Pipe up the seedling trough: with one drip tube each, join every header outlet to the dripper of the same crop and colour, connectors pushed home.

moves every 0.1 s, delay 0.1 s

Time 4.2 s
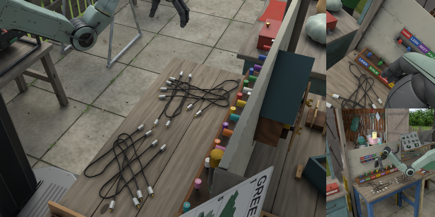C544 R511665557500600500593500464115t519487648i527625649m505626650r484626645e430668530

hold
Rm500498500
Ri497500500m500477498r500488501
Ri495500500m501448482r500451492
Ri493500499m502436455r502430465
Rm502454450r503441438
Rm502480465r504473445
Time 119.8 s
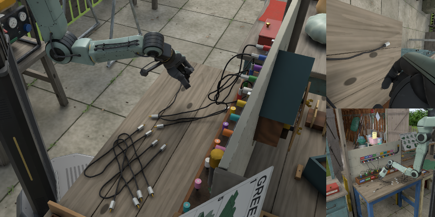C544 R532720515558577475498532595021t523528629i522584630m508552590r487548580e422674517

R489515471508496528500
R488512473508497525500
R488510475508498523500
R488508477507498521500
R488506478506498519500
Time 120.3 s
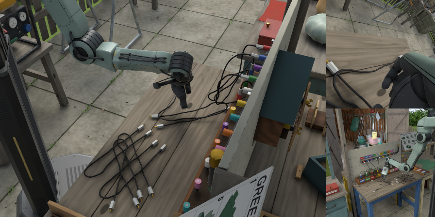C544 R523729501516598492481511598021t523528629i522584630m508552590r487548580e446665505

R488505480505499517500
R489504481504499515500
R488503482504498514500
R488502482503498512500
R488502482502499510500
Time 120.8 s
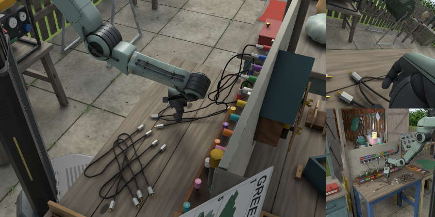C544 R515731490487599502477495597021t523528629i522584630m508552590r487548580e461652494

R487507486500499505500
R487512490497499499500
R489512496496499496500
R494507500497500495500
R498504501
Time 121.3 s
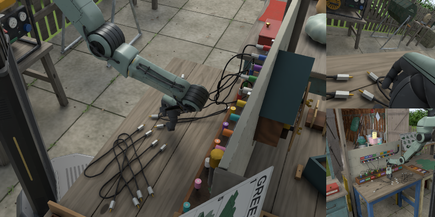C544 R509736484484599499476497597021t523528629i522584630m508552590r487548580e457655494

hold
hold
hold
R498508505t500501500i500499500
R497516509500501500500t500505500i501495500
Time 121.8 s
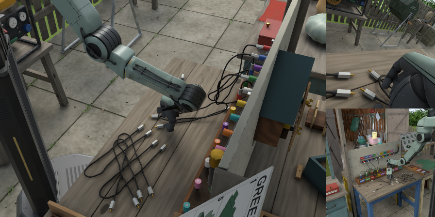C544 R509737484486599499476498597021t523528629i522584630m508552590r487548580e457655494

R497518508
R499516505500501500500i501495500
R500513503i500495500
R500509501t499501500i500495500
R500505500t499502500i500495500
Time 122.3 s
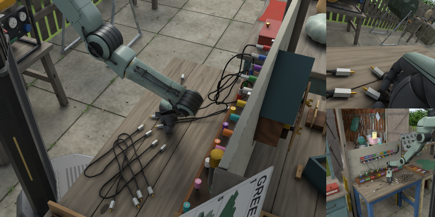C544 R508746488485599499477498597012t523533629i523577630m508552590r487548580e459654494

R500502500t500503500i501495500
R500501500t500504500i500495500
Rt500504500i500495500
Rt500504500i500495500
Rt500503500i501495500
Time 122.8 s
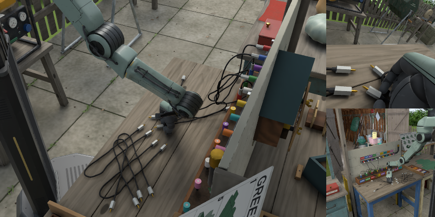C544 R508747488485599499477498597004t522538629i524570631m508552590r487548580e459653494

Rt500503500i501495500
Rt500501500i500499500
Rt501511495i502489494m500500498r500500498
Rt503522488i504480487m500499496r500500496
Rt504528482i506474481
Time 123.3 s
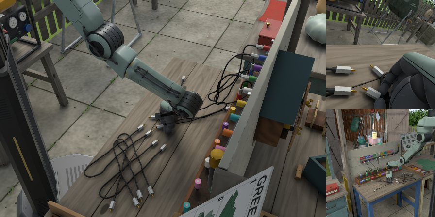C544 R508747488485599499477498597000t522544627i525564629m508552589r487548579e459653494

R500500500t504523486i505479485m500500496r500500496
R500497500t503519490i504482489m500500496r500500497
R500494500t502515492i503485492m500500496r500500497
R500490500t502512494i503488494m500500496r500501497
R500486500t502510495i502490495m500500496r500501497
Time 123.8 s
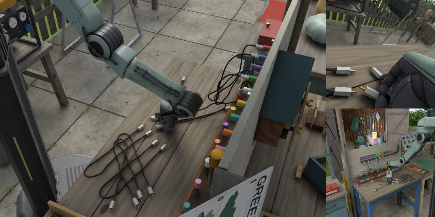C544 R508745488485599499477498597000t522545628i525563630m508552582r487549573e457655494

R500490500
Rm500501498r500501498
Rt502511495i502489494
Rt502512494i502488493r500501498
R500498500t502513494m500501499
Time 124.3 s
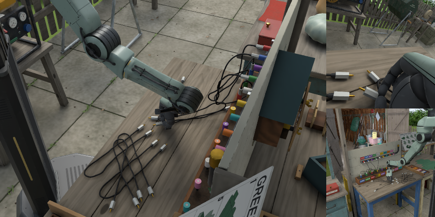C544 R508742488485599499477498597000t522544629i525563631m508553578r487550570e456656495

R501490500499501500500t502514493i503487492r500501499
R502482501498502500500
R506476502494505499500
R509473502490509499500t502515492i503486491m500500499
R511473504488514498500t502516492
